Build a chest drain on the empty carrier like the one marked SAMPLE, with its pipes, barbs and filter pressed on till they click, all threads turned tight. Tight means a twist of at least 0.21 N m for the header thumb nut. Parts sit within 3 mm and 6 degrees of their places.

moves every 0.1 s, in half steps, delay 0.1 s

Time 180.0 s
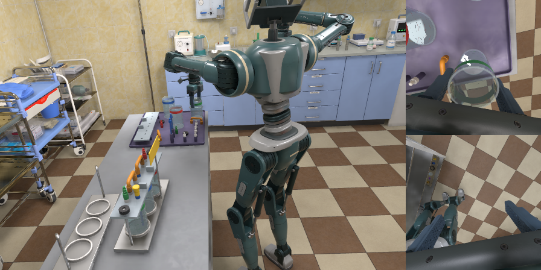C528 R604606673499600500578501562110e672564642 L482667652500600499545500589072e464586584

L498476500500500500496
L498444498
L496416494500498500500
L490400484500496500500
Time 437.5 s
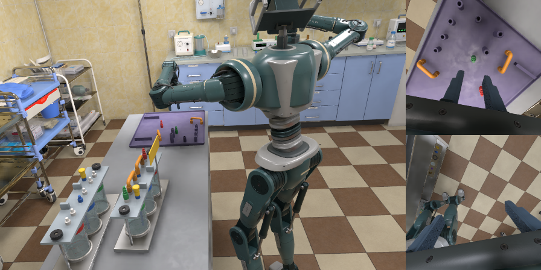C528 R605606638499600500578501563110e673568610 L456653605501600500406501465034e455606531

Le490458498
Le490450496
Le492448496
Le496454502
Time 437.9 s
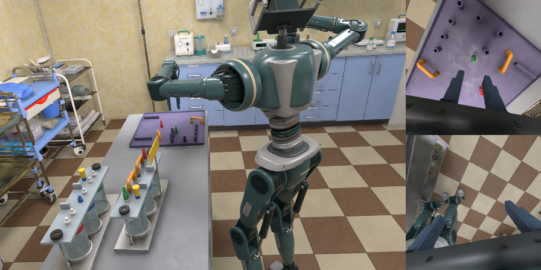C528 R605606638499600500578501563110e673568610 L456653605501600500406501465034e453598530

Le498452502
Le502454504
L500498500e504454506
Le506454506
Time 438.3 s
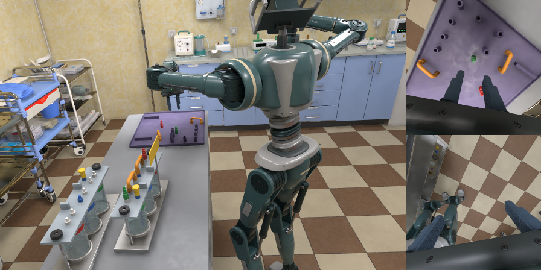C528 R605606638499600500578501563110e673568610 L456653605501600500406501466034e453585531

L498500500e510450508
Le510458508
hold
hold
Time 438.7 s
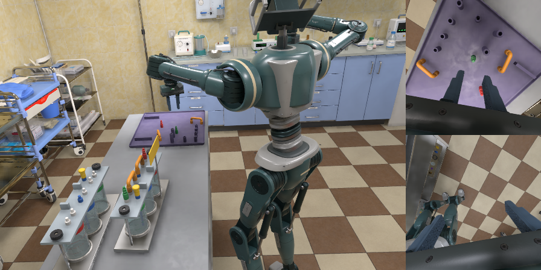C528 R606606638499600500578501563110e673568610 L456653605501600500406501466034e455578533

hold
L498520500500500502494
L498542502
L498564504
